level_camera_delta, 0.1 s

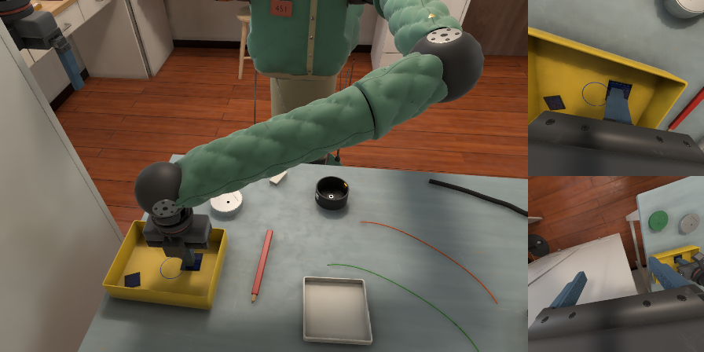R -421 331 595, 0 100 0, 98 0 -20, 110. L -175 613 374, 0 100 0, 100 0 -8, 0. Camera 632, -3 71 70, 100 4 0

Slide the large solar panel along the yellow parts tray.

R500500500500500500500 L492503497500500500500
